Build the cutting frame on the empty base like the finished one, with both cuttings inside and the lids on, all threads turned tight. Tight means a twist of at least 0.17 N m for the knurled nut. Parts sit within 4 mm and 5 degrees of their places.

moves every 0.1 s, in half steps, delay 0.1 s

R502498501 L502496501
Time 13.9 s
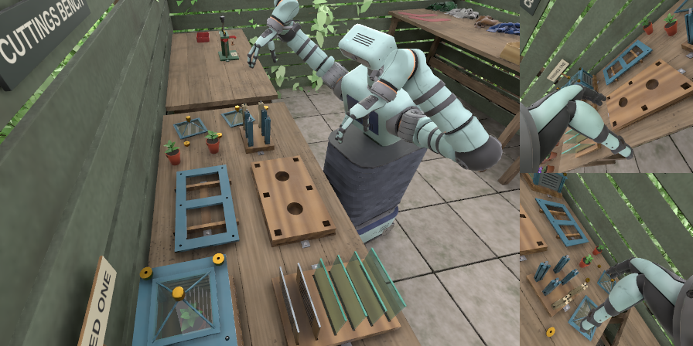C544 R502597502500600500411500455081t513490603i518589604m503590605e530589577 L565609403500600500589500546081t513510603i518411604m503410605e637605378

R504490502 L504490502
R507474505499500502500e506480501 L507476505499500502500e508476506
R508458506e513460506 L508460506e519452511
R510446507499500502500e515446505 L510446507e519440512
R508444506e515444500 L507442505499500502500e512440512
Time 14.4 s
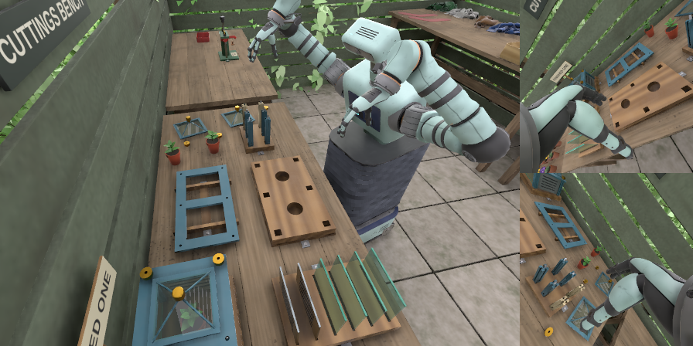C544 R504587503499600500411499455081t513490603i518589604m503590605e533581578 L566599404499600500589501546081t513510603i518411604m503410605e640596380

R502446501e516444498 L502446501e508442512
R496458498500500500500e514450497 L498456499e509448510
R496462498e512456498 L498462499e507454509
R500464500e509460500 L499464502e506458507
R502462501e509456500 L501460503e506456507
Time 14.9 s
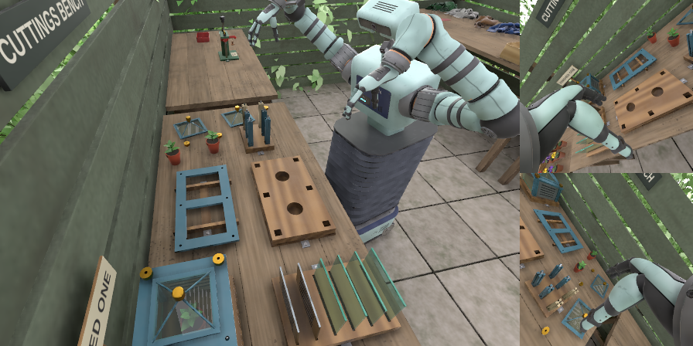C544 R503576502499600500411499454081t513490603i518589604m503590605e538567579 L566588404499600500589501545081t513510603i518411604m503410605e644581383

R501460503e512452498 L502458501e506452507
R499458502e512452498 L500458500500500500500e505452509
R498462499e509456495 L498462499e503454508
R496470498501500498500e506460496 L496470498501500498500e504458506
R496482498e505466498 L496482500e505466504
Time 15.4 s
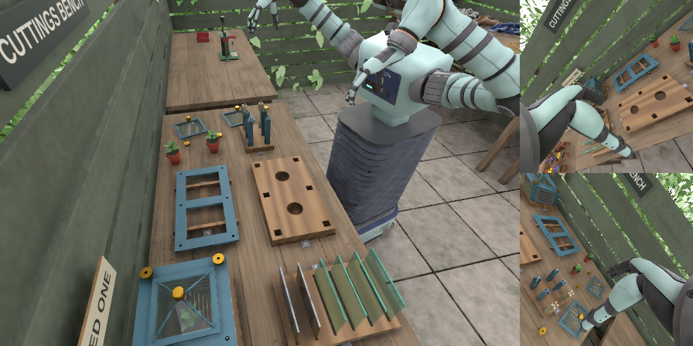C544 R503566502500600500411500455081t513490603i518589604m503590605e541553579 L565578403500600500589500546081t513510603i518411604m503410605e646568385

R498494499 L497494501
R500500500 L500500500
hold
hold
hold
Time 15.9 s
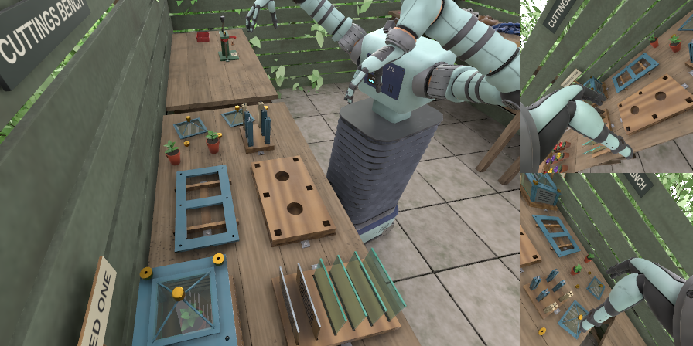C544 R502566502500600500411500455081t513490603i518589604m503590605e541552579 L564578403500600500589500545081t513510603i518411604m503410605e647566386

hold
B507502505
B518505514
B529508523
B539510531
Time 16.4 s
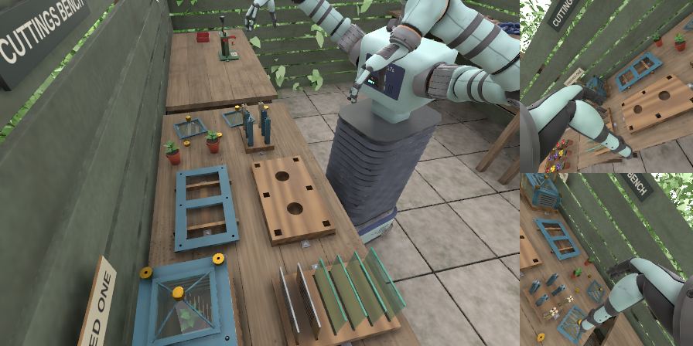C544 R499566493500600500413499451081t513490603i518589604m503590605e533552569 L565577396500600500587501549081t513510603i518411604m503410605e646566381

B548513537
B553515541
B553515542
B551515541
B547513537
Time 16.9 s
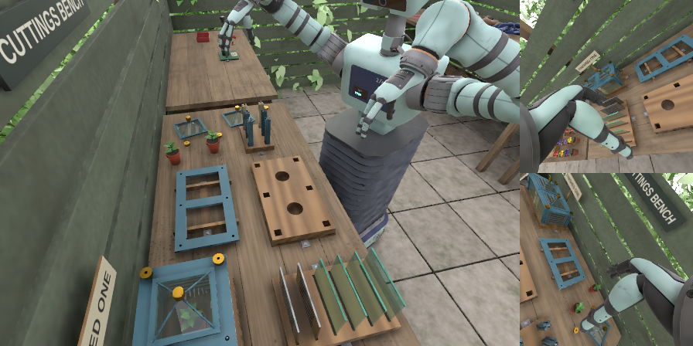C544 R482567447500600500421500438081t513490603i518589604m503590605e506552531 L562578362500600500579500562081t513510603i518411604m503410605e647566362

R508492508 B539511531
B529508523
B518505514
hold
hold
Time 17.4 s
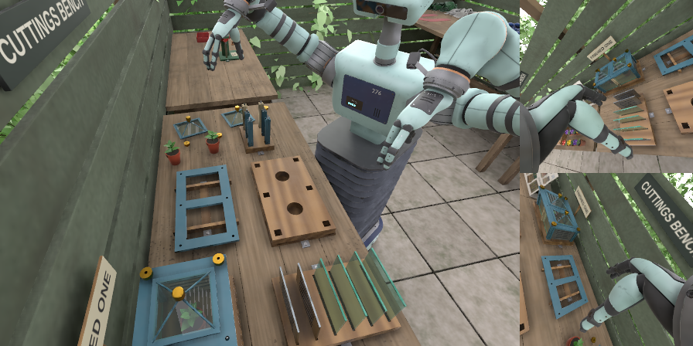C544 R477566425500600501426500432081t513490603i518589604m503590605e495551511 L564578346500600500574500568081t513510603i518411604m503410605e649566353

hold
hold
hold
hold
hold
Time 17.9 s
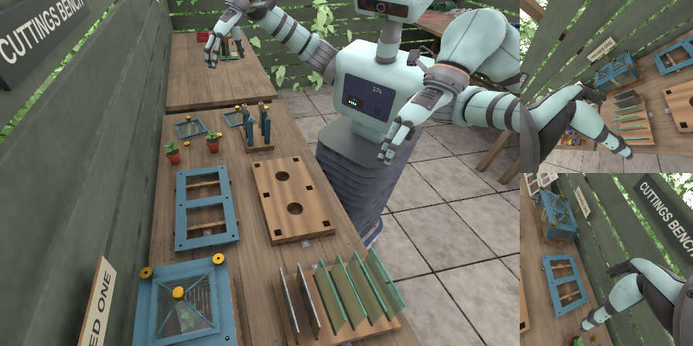C544 R477566426500600500426500433081t513490603i518589604m503590605e495552511 L564578347500600500574500567081t513510603i518411604m503410605e648566353

hold
hold
hold
hold
hold
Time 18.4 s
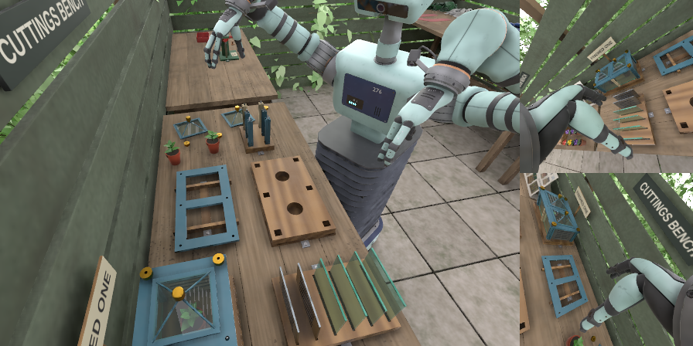C544 R478566427500600500426500433081t513490603i518589604m503590605e495552511 L564578348500600500574500567081t513510603i518411604m503410605e648566353

Ri501500500m501500500
Ri502500500
Rm502500500
hold
hold
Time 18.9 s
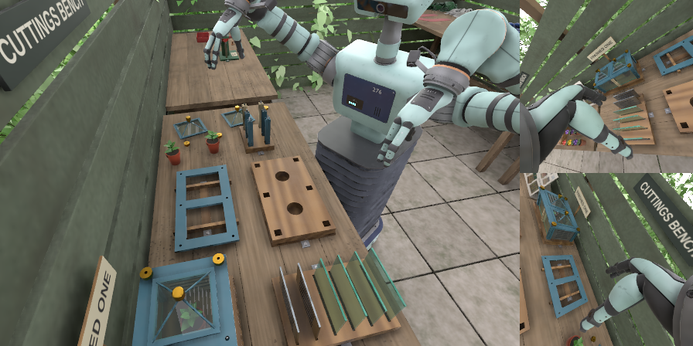C544 R478566426500600500426500433081t513490603i520589604m505590605e495552511 L564578348500600500574500567081t513510603i518411604m503410605e648566353

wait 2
R486514507500506500500t500503501i500494501m500496500
R468532512500512500500t500504501i500493501m500495500
R453546517500518500500t500504501m500495500
R444556519500522500500t500505501m500495500
R437564520500524500500t500506501i500498500m500498500
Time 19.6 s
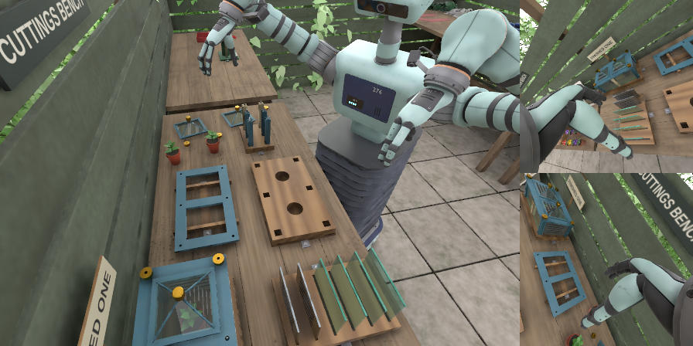C544 R470574429500600500419500441077t513494604i520582605m505585605e493556514 L564578348500600500574500567081t513510603i518411604m503410605e648566353

R435568524500524500500t500516502i500492501m500493500
R435568524499524502500t500502500i500499500m500498500
R433568523499526502500t500509501i500496501m500494500
R434568522500526500500t500493498i500504499m500502500
R434568522500526500500
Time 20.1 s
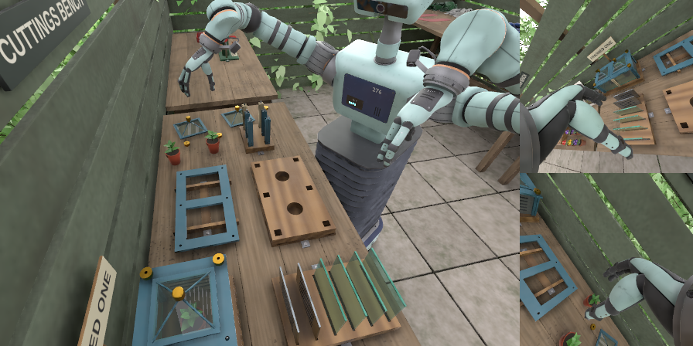C544 R451594435500600500408500462061t513504606i520577606m505578605e489565516 L564578348500600500574500567081t513510603i518411604m503410605e648566353

R434568522499526502500
R434566522499526502500
R434566522499526502500t500499500
R433568523499526502500
R434568522500526500500
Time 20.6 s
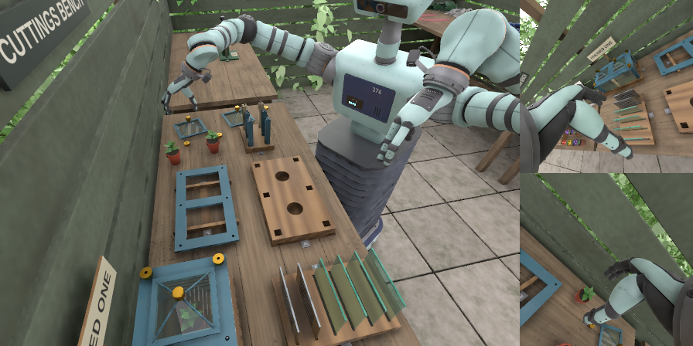C544 R430616441500600500401500489072t513497604i520581605m505581605e485573512 L564578348500600500574500567081t513510603i518411604m503410605e648566353

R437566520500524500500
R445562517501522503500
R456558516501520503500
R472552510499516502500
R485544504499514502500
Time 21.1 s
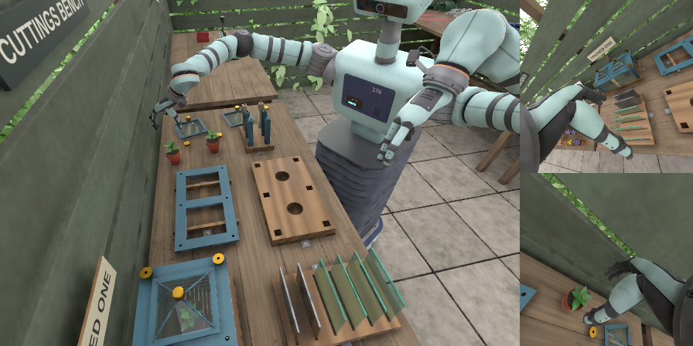C544 R416633445501600501400501508072t513497604i520581605m505581605e482583505 L564578348500600500574500567081t513510603i518411604m503410605e648566353

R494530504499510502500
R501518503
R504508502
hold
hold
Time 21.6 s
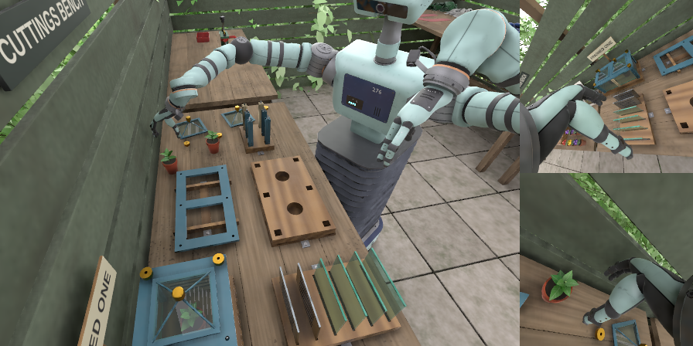C544 R415640445500600500401500513072t513497604i520581605m505581605e482586503 L564578348500600500574500567081t513510603i518411604m503410605e648566353

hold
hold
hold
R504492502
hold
